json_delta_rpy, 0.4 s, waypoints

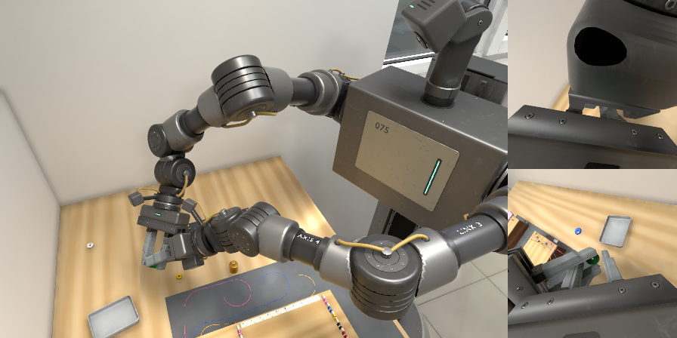R 655 -244 122, 61 41 -68, 40 -90 -19, 35. L 651 -242 125, 65 -55 -52, -70 -16 -70, 24. Base. Camera 789 262 790, -50 -59 -64, -77 64 0

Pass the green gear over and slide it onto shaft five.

{"right": {"position": {"x": 0.1, "y": -0.1, "z": 0.0}, "rotation": {"roll": -0.1, "pitch": -0.2, "yaw": -0.1}, "grip": 0.00}, "left": {"position": {"x": 0.2, "y": 0.2, "z": 0.2}, "grip": 0.00}, "base": {"forward": 0.0, "left": 0.0, "turn_left": -0.1}}
